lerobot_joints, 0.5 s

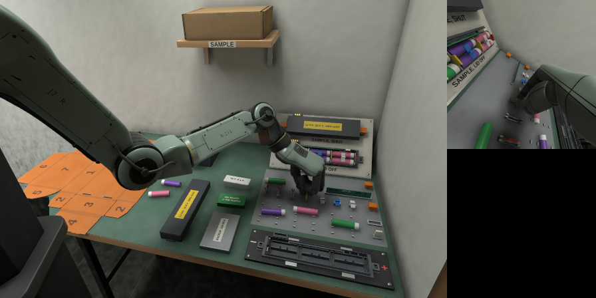R joints 60 21 74 -36 -74 64, 293 -582 28, -3 -6 -100, -49 -87 7, 0, tips 19 47 149, 22 67 150, 8 53 90, -13 48 80. Torso joints 711. Base. Camera -344 -315 578, 86 -4 -51, -9 -99 -6
{"j1.pos": 59.5, "j2.pos": 20.8, "j3.pos": 73.6, "j4.pos": -36.3, "j5.pos": -74.4, "j6.pos": 63.9, "grip.pos": 0, "thumb_x.pos": 19.4, "thumb_y.pos": 46.6, "thumb_z.pos": 149.1, "index_x.pos": 21.7, "index_y.pos": 67.0, "index_z.pos": 150.4, "middle_x.pos": 8.0, "middle_y.pos": 52.8, "middle_z.pos": 89.5, "ring_x.pos": -13.2, "ring_y.pos": 48.4, "ring_z.pos": 79.7, "t1.pos": 711.3, "forward.pos": 0.0, "left.pos": 0.0, "turn_left.pos": 0.0}

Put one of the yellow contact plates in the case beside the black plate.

{"j1.pos": 59.6, "j2.pos": 20.7, "j3.pos": 77.6, "j4.pos": -35.7, "j5.pos": -77.4, "j6.pos": 61.5, "grip.pos": 0, "thumb_x.pos": 20.4, "thumb_y.pos": 52.8, "thumb_z.pos": 147.2, "index_x.pos": 23.1, "index_y.pos": 61.5, "index_z.pos": 148.8, "middle_x.pos": 8.0, "middle_y.pos": 52.3, "middle_z.pos": 86.0, "ring_x.pos": -13.2, "ring_y.pos": 48.3, "ring_z.pos": 76.3, "t1.pos": 711.3, "forward.pos": 0.0, "left.pos": 0.0, "turn_left.pos": 0.0}
